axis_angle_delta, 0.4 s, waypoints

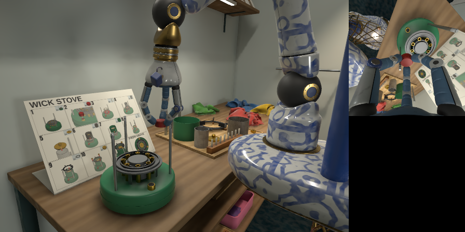R 314 316 246, 10 -1 -99, 99 2 10, 25, tips 0 -21 146, 17 10 147, -18 10 147. Base. Camera -51 717 394, 60 -76 -25, -78 -63 1

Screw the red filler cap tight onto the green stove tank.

position: -2.2 4.9 -7.8; rotation: 0.03 0.02 -1.00 13.2; gripper: 1.0; thumb: 0.0 0.6 -0.2; index: -0.9 -0.4 -0.3; middle: 1.0 -0.5 -0.4
